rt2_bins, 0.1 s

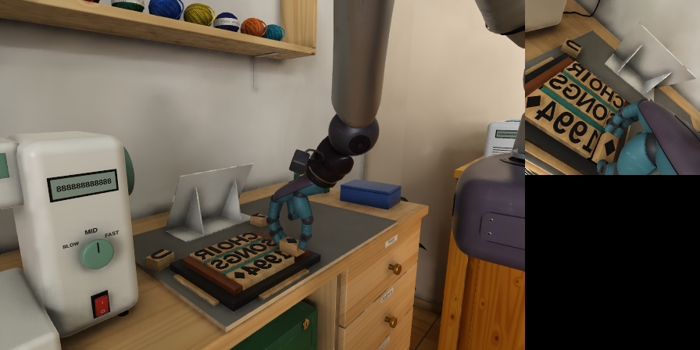R 427 77 819, 0 0 -100, 100 0 0, 37, tips 14 19 124, 24 71 126, 6 72 125, -10 43 56, -22 42 51. Base. Camera 63 521 1062, 69 -70 -20, -72 -70 -1

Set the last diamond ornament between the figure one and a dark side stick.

0 128 128 127 128 128 128 194 128 128 128 128 128 128 128 128 128 128 128 128 128 128 128 128 128 128
